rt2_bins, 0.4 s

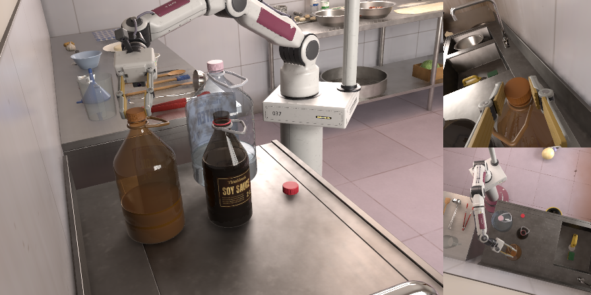R 846 -146 325, 79 45 -42, 49 -87 -1, 42. Camera 1620 459 674, -80 -41 -44, -42 91 -8

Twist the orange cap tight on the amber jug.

0 127 130 128 127 128 68 205
